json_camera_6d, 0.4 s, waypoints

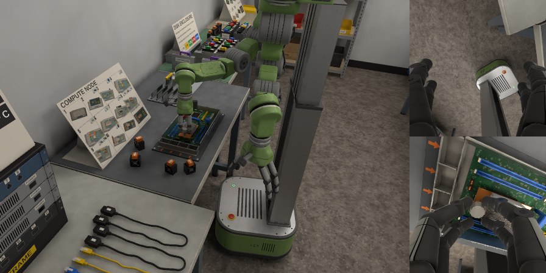R -88 -38 1416, -4 81 58, -6 -58 81, 12, tips 18 -14 147, 18 14 147, -18 14 146, -18 -14 146. L 148 136 1002, -4 81 58, -73 -42 53, 126, tips 18 74 147, 18 -74 147, -18 -74 147, -18 74 147. Base. Camera 863, 4 -81 -58
{"right": {"position": [-0.088, -0.038, 1.416], "rotation": [-0.998, 0.001, -0.069, -0.057, -0.580, 0.813], "gripper": 0.012, "thumb": [0.018, -0.014, 0.147], "index": [0.018, 0.014, 0.147], "middle": [-0.018, 0.014, 0.146], "ring": [-0.018, -0.014, 0.146]}, "left": {"position": [0.148, 0.136, 1.002], "rotation": [-0.679, 0.402, -0.614, -0.733, -0.421, 0.534], "gripper": 0.126, "thumb": [0.018, 0.074, 0.147], "index": [0.018, -0.074, 0.147], "middle": [-0.018, -0.074, 0.147], "ring": [-0.018, 0.074, 0.147]}, "base": [0.000, 0.000, 0.000]}

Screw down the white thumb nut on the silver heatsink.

{"right": {"position": [-0.087, -0.039, 1.415], "rotation": [-0.539, 0.471, -0.698, -0.842, -0.334, 0.424], "gripper": 0.008, "thumb": [0.018, -0.011, 0.147], "index": [0.018, 0.011, 0.147], "middle": [-0.018, 0.012, 0.146], "ring": [-0.018, -0.012, 0.146]}, "left": {"position": [0.148, 0.136, 1.002], "rotation": [-0.679, 0.402, -0.614, -0.733, -0.422, 0.534], "gripper": 0.126, "thumb": [0.018, 0.074, 0.147], "index": [0.018, -0.074, 0.147], "middle": [-0.018, -0.074, 0.147], "ring": [-0.018, 0.074, 0.147]}, "base": [0.000, 0.000, 0.000]}
